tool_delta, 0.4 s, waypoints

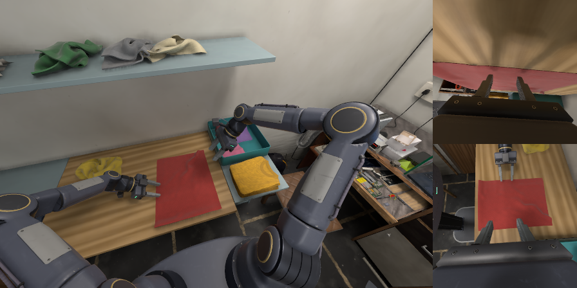R -12 542 449, -55 82 -16, -28 0 96, 52. L -306 765 384, 69 71 17, -24 0 97, 52. Base. Camera 1573, 0 73 68, 100 0 0

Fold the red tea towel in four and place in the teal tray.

R500500500 L506500505501500501500 B500500500
